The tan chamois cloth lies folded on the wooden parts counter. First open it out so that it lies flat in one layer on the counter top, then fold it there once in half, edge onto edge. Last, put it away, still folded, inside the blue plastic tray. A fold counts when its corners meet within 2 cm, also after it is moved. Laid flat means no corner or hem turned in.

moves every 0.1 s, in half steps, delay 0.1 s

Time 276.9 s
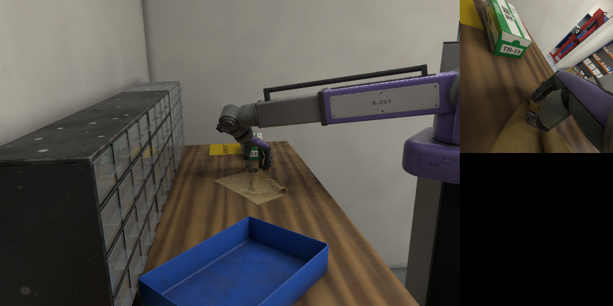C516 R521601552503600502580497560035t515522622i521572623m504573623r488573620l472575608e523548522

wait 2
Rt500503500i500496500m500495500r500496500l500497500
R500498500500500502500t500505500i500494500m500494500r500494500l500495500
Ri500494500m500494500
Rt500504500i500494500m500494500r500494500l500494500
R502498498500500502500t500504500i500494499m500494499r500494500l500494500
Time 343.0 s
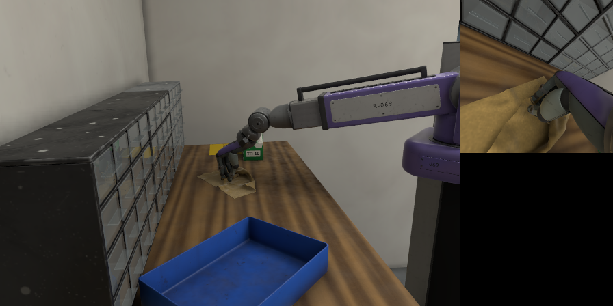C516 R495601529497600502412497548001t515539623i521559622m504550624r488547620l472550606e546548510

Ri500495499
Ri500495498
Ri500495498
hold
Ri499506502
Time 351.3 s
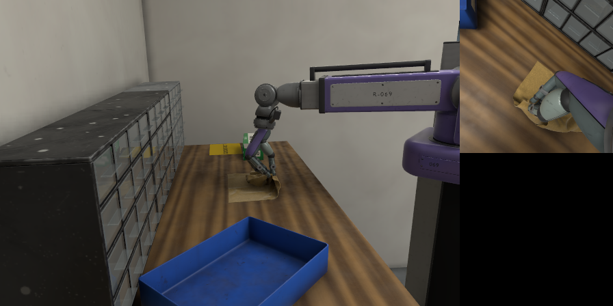C516 R527589502547588490412546489000t516540623i521553621m505550624r488547620l472550606e551532506

R470480489501498513500
R466482488501500515500
R464490486500500516500
R460500485501502523500
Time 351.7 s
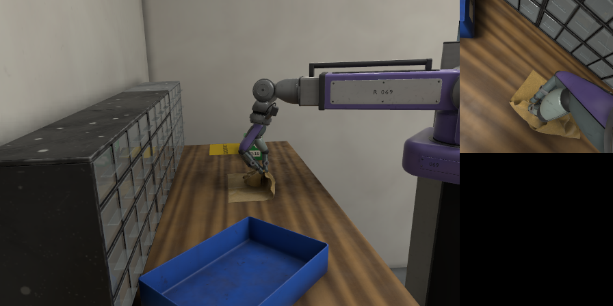C516 R522586501541591491409540488000t516540623i521553621m505550624r488547620l472550606e550529504

R462510485500502527500
R462518487500504529500
R466522488502504529500
R470528487502504529500
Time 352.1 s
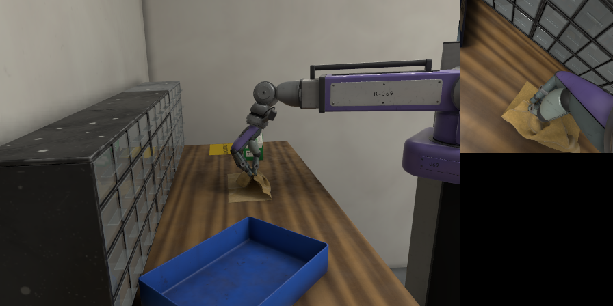C516 R513587498525596491403524490000t516540623i521553621m505550624r488547620l472550606e551532501

R476528488502504527500
R480528489503504523500
R483524492504504519500
R487520493503504515500
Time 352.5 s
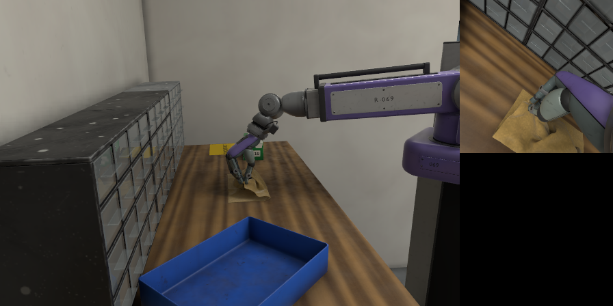C516 R507593496508599492401507492000t516540623i521554621m505550624r488547620l472550606e554538499

R493512496502504511500
hold
hold
hold
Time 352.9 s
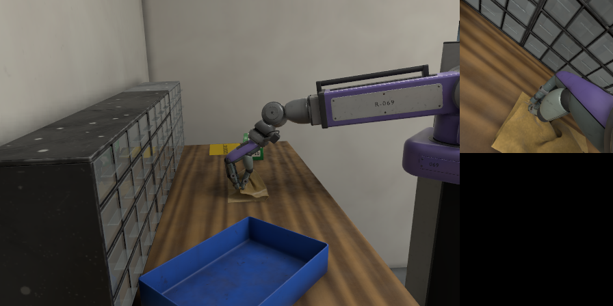C516 R505596495500600493400500495000t516540623i521554621m505550624r488547620l472550606e556542497

hold
hold
R502498498
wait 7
R499504496
R499508494498500500500
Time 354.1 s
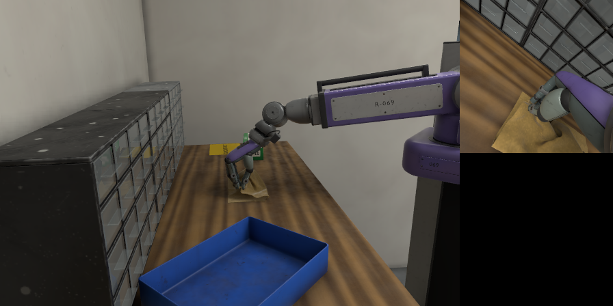C516 R505595495500600493400500495000t516540623i521554621m505550624r488547620l472550606e556542497

R500512492
R500514490496500499500
R500516490
R498516489496502499500
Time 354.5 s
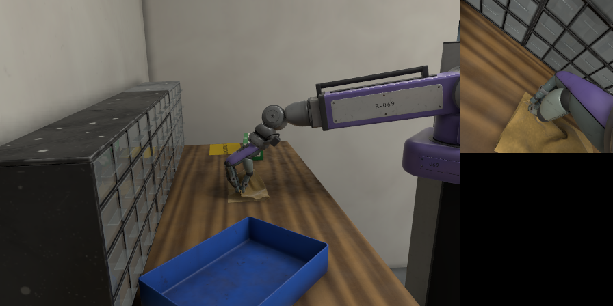C516 R505598493500600492400500495000t516540623i521554621m505550624r488547620l472550606e556544496

R500512492
R500510492
R501506494498500500500
hold
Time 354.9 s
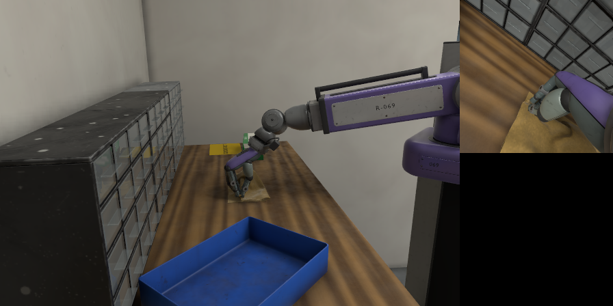C516 R504601492501600490400500496000t516540623i521554621m505550624r488547620l472550606e555546495

hold
hold
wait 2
Rl501498500
R500500500t501514493i500494498m500496497r500503500l500501500
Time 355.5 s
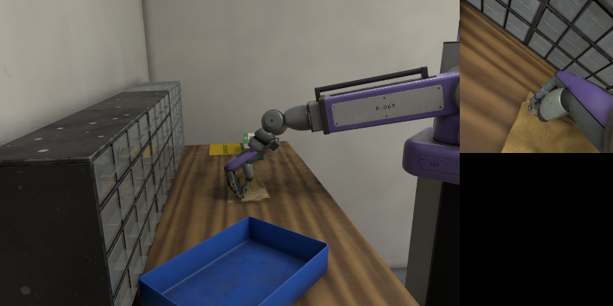C516 R504601492501599489400500496000t516540623i521554621m505550624r488547620l472550606e555546495

Rt500500497i500505501m499510501r499516502l498511502
R498500500t499486499i500517502m499518500r499520501l499522502
R496500499t499481500i499514502m500520500r500522499l500523501
R494500499t499481501i500516501m500514499r501514498
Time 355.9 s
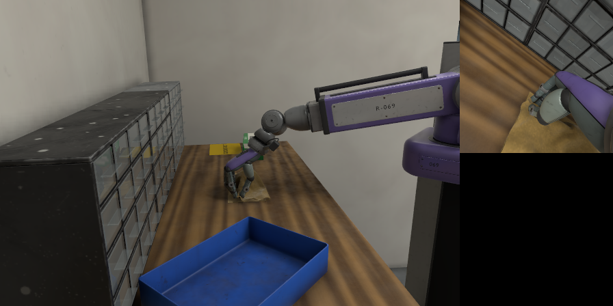C516 R504601492501599489400500496004t516539621i521559622m504558624r487560621l471559608e555547495

R494500499t500490500m500509498r501509499l501508499
R494500499i500505500m500504499
R494498499l501502500
R494498501
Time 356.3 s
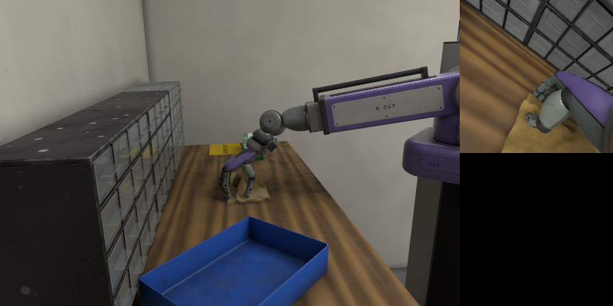C516 R503601492501599489400500496038t515521622i521574623m504574623r488574620l472576608e554547495

R494498501
R494498501
R494498499
R492498498
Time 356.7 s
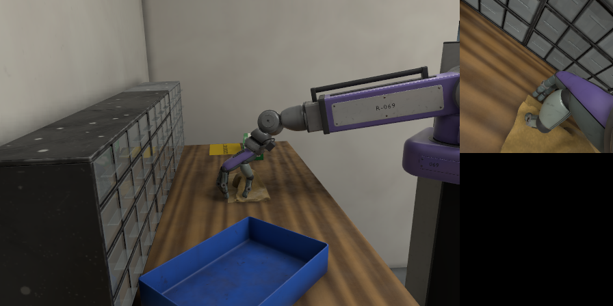C516 R502601492501599489400500496038t515521622i521574623m504574623r488575620l473576607e553547496

R492498498
R494498499
R496496499
R496496499
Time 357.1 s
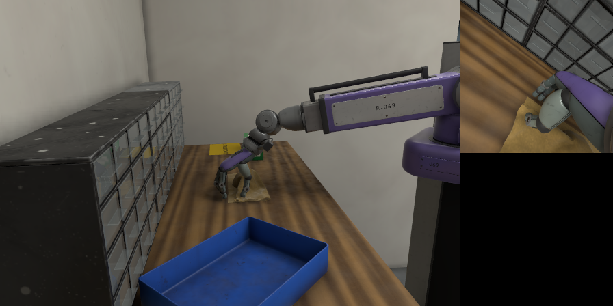C516 R500601491501599489400500496038t515521622i521574623m504574623r488575620l473576607e551546495

R498498500
hold
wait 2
R500490500
R500480500
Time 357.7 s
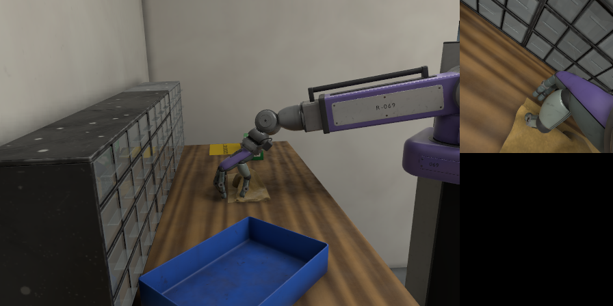C516 R500600491501599489400500496038t515521622i521574623m504574623r488575620l473576607e551546495

R500472508501506496500
R502472517502512490500
R503472525503516484500
R502468527504518482500
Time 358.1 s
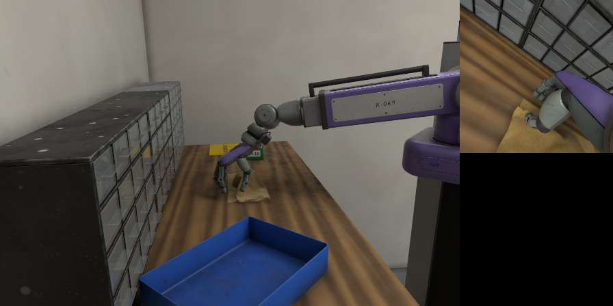C516 R500596493503599490400503499038t515521622i521574623m504574623r488575620l473576607e550542496

R503466533506522483500
R504466536505524485500
R507468541505528489500
R511470543504530491500
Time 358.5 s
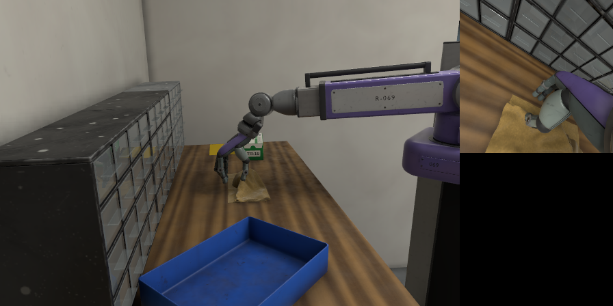C516 R501590499513599491402514514038t515521622i521574623m504574623r488575620l473576607e546535497

R515474544505534495500
R515478544506534499500
R517482545506534501500
R517484545506534501500
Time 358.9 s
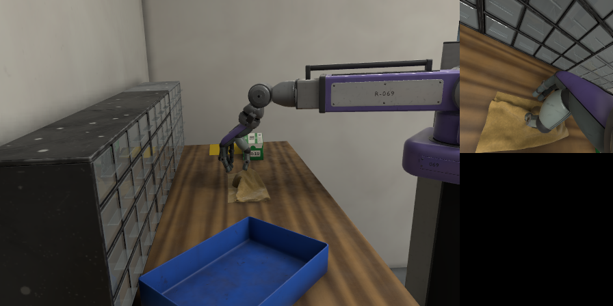C516 R503585507515598491407517532038t515521622i521574623m504574623r488575620l473576607e547530499

R516488540504532501500
R514490538503528503500
R515492534504524501500
R512492527504520501500
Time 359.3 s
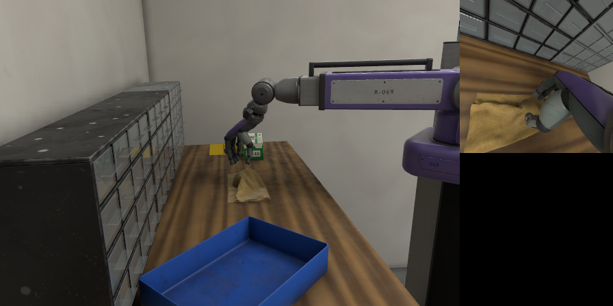C516 R506583515512599491416515552038t515521622i521574623m504574623r488575620l473576607e549529501

R507494516
R503498505502506500500
hold
hold
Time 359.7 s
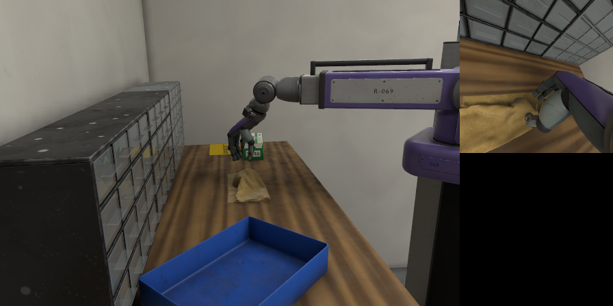C516 R508582520510599491422514562038t515521622i521574623m504574623r488575620l473576607e550528502

hold
R500500516500496500500
R502504535502492500500
R502506554502490500500
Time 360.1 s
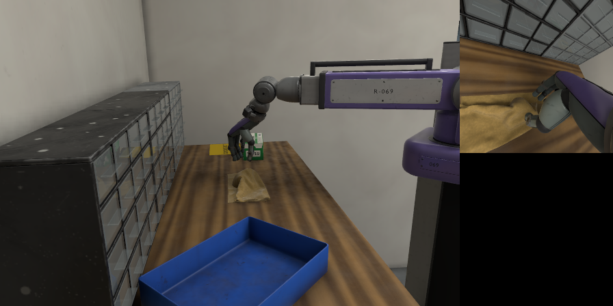C516 R508582522510599492422513561038t515521622i521574623m504574623r488575620l473576607e550528503

R501506560502490502500
R501506568502488502500
R503508570503488503500
R501508570503488503500
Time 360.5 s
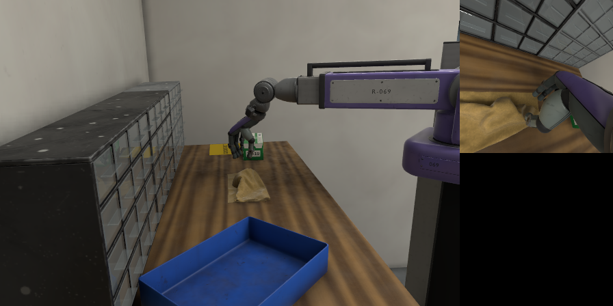C516 R508584534510599493417512555038t515521622i521574623m504574623r488575620l473576607e551530513

R502508566502488502500
R501506558502490502500
R502506548502492502500
R500502527
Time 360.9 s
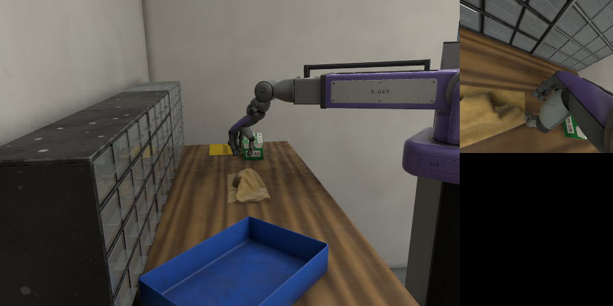C516 R508585547509600495413510549038t515521622i521574623m504574623r488575620l473576607e552531525

R500500508502498500500
hold
hold
hold
